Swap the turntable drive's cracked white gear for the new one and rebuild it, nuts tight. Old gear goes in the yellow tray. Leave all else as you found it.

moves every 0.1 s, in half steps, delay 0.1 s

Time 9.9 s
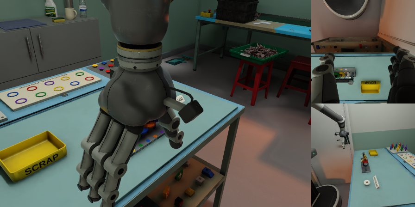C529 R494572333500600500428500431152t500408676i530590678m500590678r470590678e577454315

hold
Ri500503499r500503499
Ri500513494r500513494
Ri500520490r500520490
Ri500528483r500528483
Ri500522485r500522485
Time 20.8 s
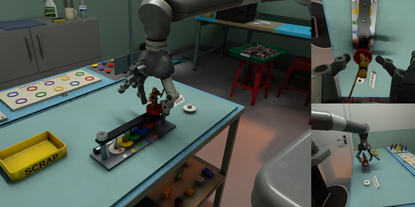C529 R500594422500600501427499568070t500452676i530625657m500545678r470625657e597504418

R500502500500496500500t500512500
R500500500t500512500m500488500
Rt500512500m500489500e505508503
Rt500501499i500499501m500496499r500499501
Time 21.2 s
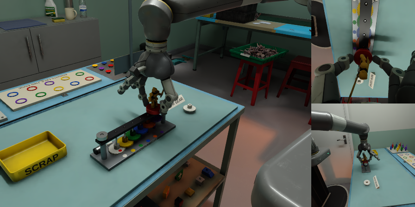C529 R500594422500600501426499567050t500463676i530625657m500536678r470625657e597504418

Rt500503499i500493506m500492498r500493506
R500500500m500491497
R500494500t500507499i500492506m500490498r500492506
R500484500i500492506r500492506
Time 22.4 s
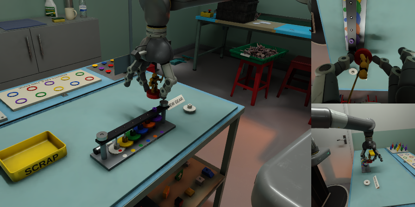C529 R500588439499600500426499567049t500463676i530600673m500535678r470600673e597503418

R499502627502500501500e468520510
R498508624e459526512
R500532618e454540516
R500558606e453554518
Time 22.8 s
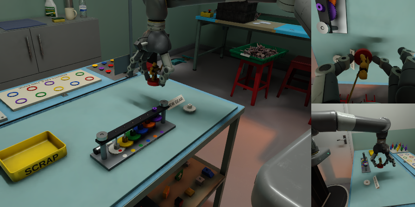C529 R500590466499600500426500567049t500463676i530600673m500535678r470600673e589508420

R499578577e465562518
R499586547
R499578521
R500560504
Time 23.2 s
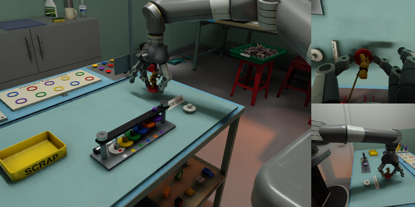C529 R500607481499600500426500567049t500463676i530600673m500535678r470600673e580521424

R500536500
R501518498
hold
hold
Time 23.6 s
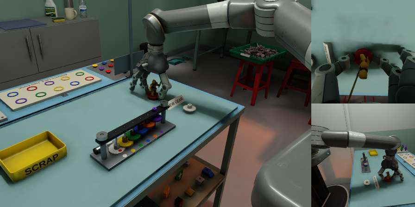C529 R500614481499600501426499567049t500463676i530600673m500535678r470600673e580525425

hold
R500500500500498500500t500504499m500493499
R500500500500494500500t500502500m500498500
R498500499500494500500t500499500m500501500
R500498500500496500500t500498500m500502500
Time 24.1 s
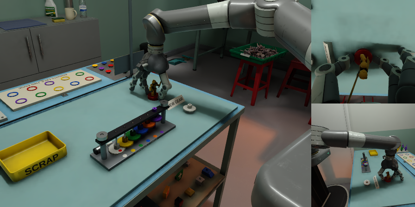C529 R500614481499600501425499566050t500463676i530600673m500536678r470600673e580525425

R500490500500502500500t500496500m500503500
R500478500500508500500t500503499i500525484m500497499r500525484
R500450500t500507498i500521487m500492498r500521487e503478495
R500426500i500508495m500490498r500508495e503466492
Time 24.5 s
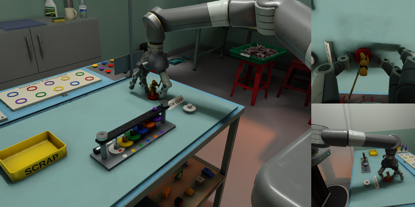C529 R500611481499600501425499566054t500461676i530605671m500538678r470605671e580524425

R500408500t500505500i500507494m500496500r500507494e501454487
R498408499t500500501m500501501e495452485
R498424499t500503500i500504497m500497500r500504497e494462487
R501448498500502500500t500500501i500503497m500499500r500503497
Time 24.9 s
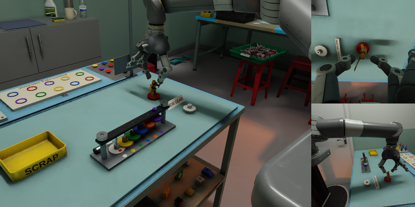C529 R500593481499600501426498567040t500467675i530621660m500531677r470621660e580515423

R502476489500512500500t500503499i500498502m500495499r500498502
R504492474498526499500t500501500i500502498m500499500r500502498
R506500457498546499500t500504499i500497502m500495499r500497502
R508500441500562500500t500500501i500502498m500502501r500502498e541484495
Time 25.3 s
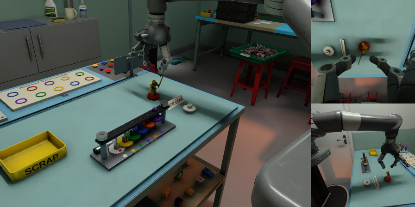C529 R501586478499600501433499574036t500468675i530623659m500528677r470623659e582510421

R512500432500570500500e545488495
R512500432498572499500e542488493
R512500432497574501500t500499500e535486493
R510500431497574501500e533486492
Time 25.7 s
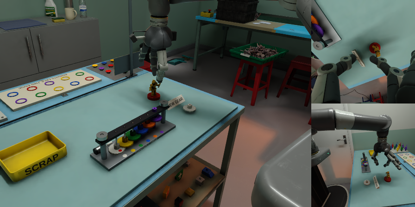C529 R503586465500600502477498597037t500469676i530624657m500529678r470624657e591506420

R511498429497574501500e530490493
R511500429498576499500e530494493
R511500429498576499500e528494494
R511502429497576501500e526496495
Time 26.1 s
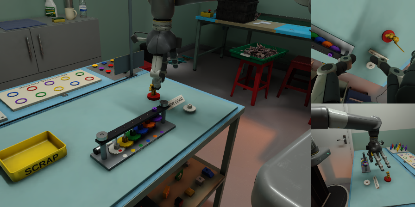C529 R505586449500600501534499594038t500468676i530624657m500529678r470624657e598504418

R510504431497574501500e524498496
R510508435497568501500e521502497
R507514455498548499500e514506500
R503514476500528500500
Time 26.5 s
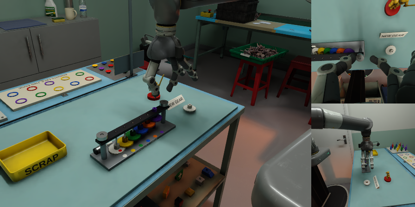C529 R508587434500600500578500562038t500468676i530624657m500529678r470624657e604503417

R501510491
R500504496498502499500
hold
hold
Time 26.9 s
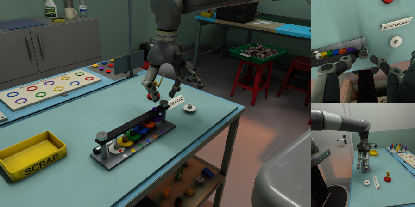C529 R508589430500600500586500551038t500468676i530624657m500529678r470624657e605504417

R501500503499512502500
R502502501499528502500
R500504500500544500500e502508504
R500506500500556500500
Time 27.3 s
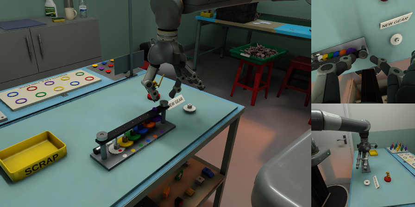C529 R508589431500600500591500542038t500468676i530624657m500529678r470624657e605504417

R500510500500560500500
R502512501500558500500e501514506
R500512500500544500500e501516506
R502512501500526500500
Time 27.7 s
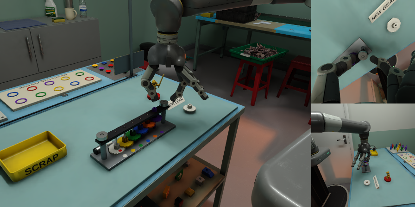C529 R508591431500600500600500500038t500468676i530624657m500529678r470624657e605507418

R500510500500512500500
R500508500
R500506500
R500504500
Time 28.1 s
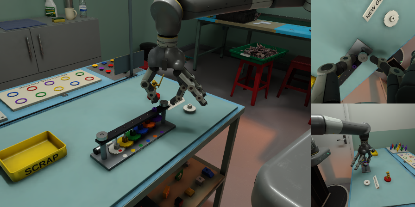C529 R508594431500600500599500487038t500468676i530624657m500529678r470624657e605509419

hold
Rt500504500m500496500
R500500500500498500500t500505500m500495500
R500500500500496500500t500505500
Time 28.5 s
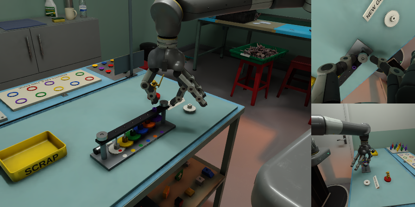C529 R508594431500600500599500487037t500469676i530624657m500529678r470624657e605509419

Rt500505500m500495500
Rt500505500m500495500
Rt500502499m500497499
Rt500505498i500496504m500492497r500496504
R500500500500492500500t500509496i500493506m500485494r500493506
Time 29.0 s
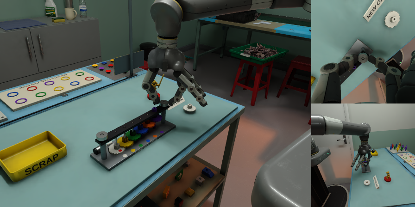C529 R508594431500600500599500489026t500474676i530624657m500523678r470624657e605509419

R500500500500458500500t500511496m500483494e492472490
R500500500500422500500i500492506r500492506
R500498500500406500500i500492506r500492506
R500498500500404500500i500492506r500492506e499494497
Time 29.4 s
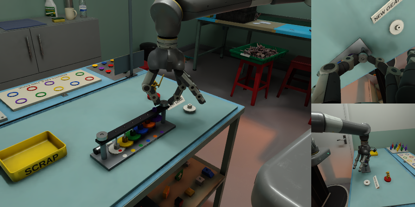C529 R508594431500600500598500520023t500475675i530617663m500522677r470617663e604505417

R500500500502402501500i500492505r500492505
R500500500502402501500i500492505r500492505e501496498
R500498500500402500500i500492505r500492505
R500500500500404500500i500492505r500492505e498496499
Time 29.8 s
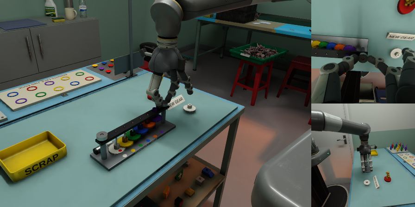C529 R508594431500600500558500581023t500475675i530607670m500522677r470607670e604503417

R500500500500404500500
R502500501500402500500e498498499
R502500501500402500500
R502500501500404500500e501498498
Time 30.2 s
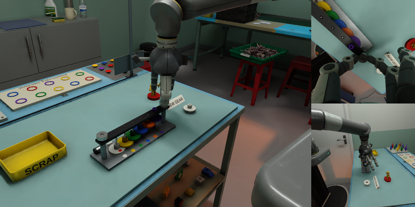C529 R508594431500600500488500599023t500475675i530600675m500522677r470600675e603502416

R502500501501404498500
R502500501500402500500e500498500
R502500501500402500500
R503500502502404501500e503500499
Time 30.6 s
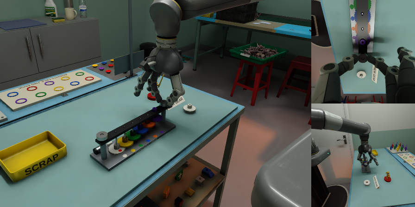C529 R508594431500600500424500565023t500475675i530599675m500522677r470599675e603501416

R502500501502404501500
R502500501500402500500e501498498
R501500503500402500500
R501500503500404500500e498498499
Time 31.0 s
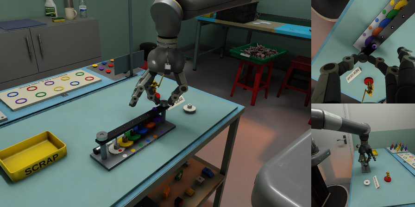C529 R508594431500600500400500496023t500476675i530599675m500522677r470599675e603501416

R501500503503404499500
R501500503503402499500e500500500
R501500503500402500500
R501500503500402500500e500500500
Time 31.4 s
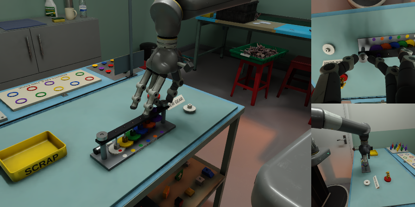C529 R508594431500600500429500429023t500476675i530599675m500522677r470599675e603500416

R501500503500402500500
R501500503500404500500e500498500
R501500503502404501500
R499500502502402501500e500500500
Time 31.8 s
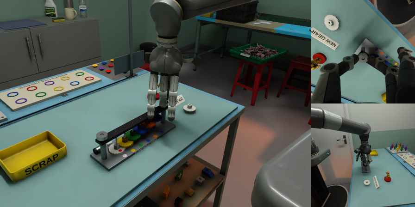C529 R508594431500600499496499400023t500476675i530599675m500522677r470599675e603500415

R499500502500404500500t500506498m500489496
R499502502500408500500t500501499m500497499e499502502
R499500502502434501500t500499500m500501500
R500498500500504500500t500497500m500502500
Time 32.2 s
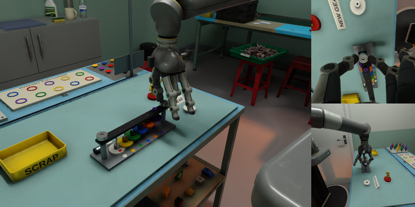C529 R508594431500600499563500422024t500476675i530599675m500523678r470599675e603500415

R500498500500568500500t500497500m500502500e498500499
R500496500500594500500t500497500m500502500
R501494498500596500500t500499500e503500499
R501496498500596500500t500499500i500505497r500505497
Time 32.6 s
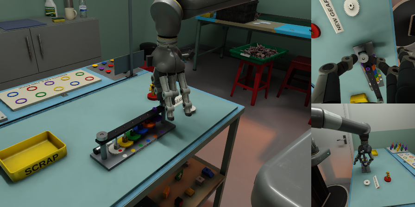C529 R508594431500600500535500406029t500473675i530599675m500526678r470599675e603499415

R500500500500596500500i500509494m500501500r500509494e499502502
R500500500498596499500t500498501i500514491m500501500r500514491
R500500500498594499500i500516490m500501500r500515490e499504502
R500500500500594500500i500515489m500501500r500515489
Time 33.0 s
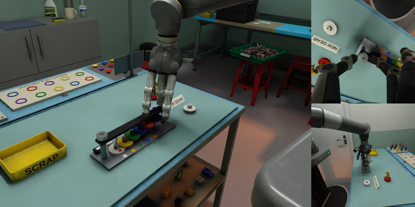C529 R508593431500600500463500407032t500472675i530607670m500527678r470607670e603499415

R500500500500596500500i500511491r500511491e502504501
R500498500500596500500t500499500r500507494
R499500502500594500500i500504497e501504503
R500500500500594500500r500502498
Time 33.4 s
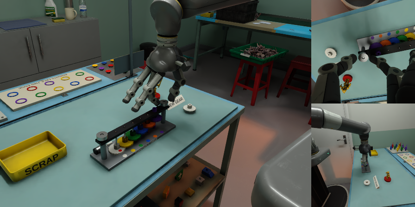C529 R508593431500600500410500455034t500471676i530622659m500528678r470622659e603499415

R500500500500596500500e502504501
R500500500500596500500
R500500500500594500500e502504501
R500500500500594500500
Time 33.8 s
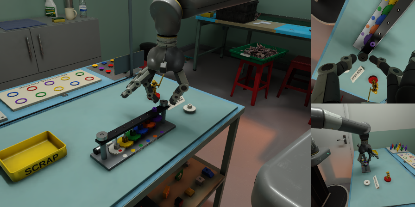C529 R508593431500600500404500527034t500470676i530625657m500528678r470624657e603500415

R500500500499594502500e503504502
R500500500500594500500
R503500499500596500500e502504501
R501500498500596500500
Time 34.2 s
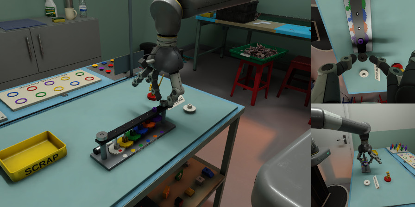C529 R508593431500600500445500584034t500470676i530625657m500528678r470624657e603500416

R500500500500594500500e503504502
R500498500500594500500
R500500500500596500500e503504502
R500502500500596500500
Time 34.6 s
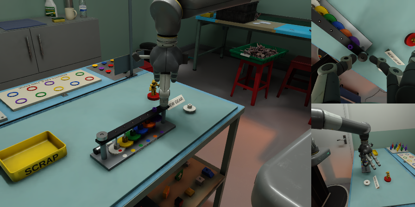C529 R508593431500600500515500599034t500470676i530625657m500528678r470624657e603501416

R500504500500594500500e503508502
R500504500500594500500
R500504500500596500500e502508504
R500502500500596500500t500505500m500495500
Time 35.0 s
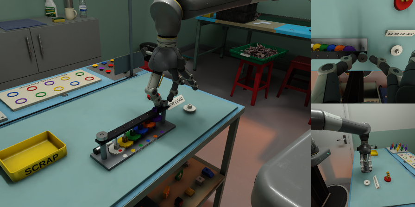C529 R508594431500600500577500563034t500470676i530625657m500528678r470624657e604502416

R498502499500594500500e503506502
R501500498500582500500
R501500498500514500500t500501500m500499500
R500500500500440500500t500504499i500499501m500493498r500498502e500498500
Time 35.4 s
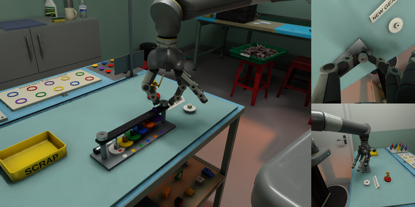C529 R508594431500600500600500499027t500473676i530625657m500524678r470624657e604503417

R500500500500406500500t500508497i500495505m500487495r500494505
R500500500500402500500t500511496i500491507m500483494r500493506e500498500
R500500500500402500500i500492507m500486495r500492506
R500500500500402500500t500512496i500492506m500486495r500492506e498498499
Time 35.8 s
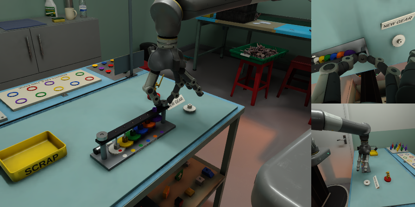C529 R508594431500600500584500554023t500474675i530620661m500521677r470620661e604502417

R500500500500402500500i500492506r500492506
R500500500500404500500t500511497i500492505r500492505e501498498
R500500500500404500500i500492505r500492505
R502500501500402500500i500493504m500485495r500492505e501498498
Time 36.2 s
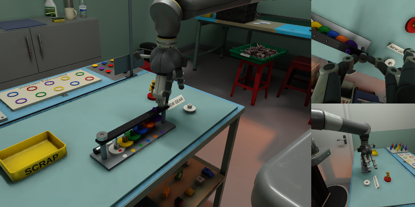C529 R508594431500600500525500597022t500475675i530610668m500521677r470611668e603502416

R502500501500402500500i500492504r500492505
R502500501500404500500i500493504r500492504e500498500
R502500501500404500500i500494503r500492504
R502500501500404500500i500495502r500494503e500498500
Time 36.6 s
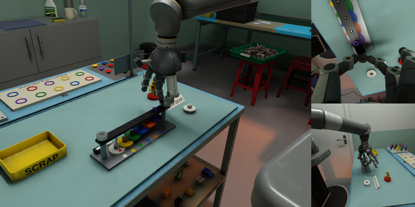C529 R508594431500600500453500588022t500475675i530601673m500521677r470601673e603501416

R502500501502402501500
R502502501502402501500i500497501r500498501e501500498
R502502501500404500500
R501500503500404500500e497500501
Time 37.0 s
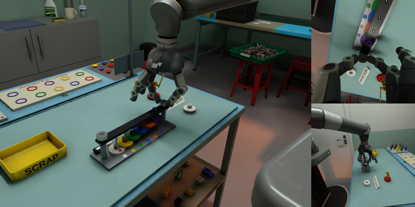C529 R508594431500600500406499533022t500476675i530596676m500521677r470595676e603500416

R501500503500402500500
R501502503500402500500e500500500
R501502503503402499500
R501500503502404501500e500500500
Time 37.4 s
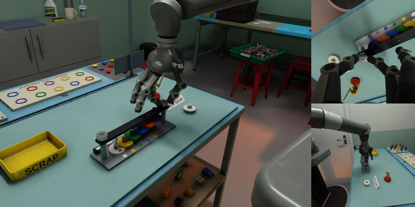C529 R508594431500600499408499460022t500476675i530595676m500521677r470595676e603500415

R502502501500404500500
R501502503500402500500e499502502
R499500502500402500500
R499502502500404500500e500502500
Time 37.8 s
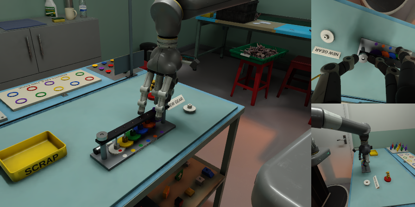C529 R508594431500600500460500408022t500476675i530595676m500522677r470595676e603499415

R500502500502404501500
R500502500502402501500e500500500
R500502500500404500500t500506498m500489497
R500502500500408500500t500501499m500497499e499502502
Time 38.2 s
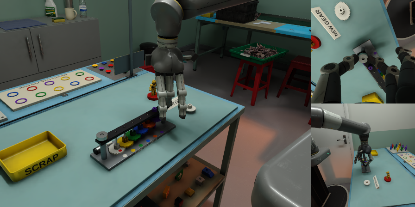C529 R508594431500600500532500405022t500476675i530595676m500521677r470595676e603499415

R500502500500422500500t500499500m500501500
R500502500500456500500t500498500m500502500
Rt500497500m500503500
R500500500t500497500m500503500
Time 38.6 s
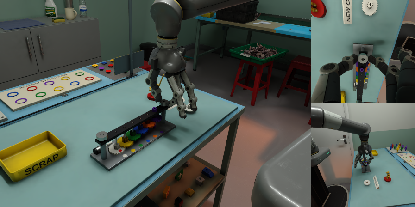C529 R508594431500600500577500436026t500474675i530595676m500523678r470595676e603499415

hold
R500498500500512500500t500498500i500512494m500502500r500512494
R500498500500548500500i500520489m500502500r500519489e502504501
R499496497500580500500i500520488r500519488
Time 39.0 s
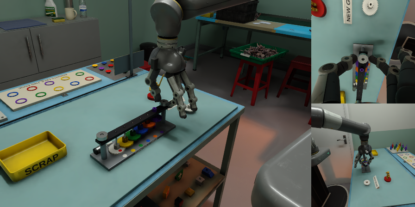C529 R508594431500600500575500433031t500472675i530597675m500526678r470597675e603499415

R501496498500594500500t500499500i500516489r500516489e503500499
R500494500500596500500i500511491r500512491
R500496500500596500500i500508494r500509493e500502500
R500498500500596500500
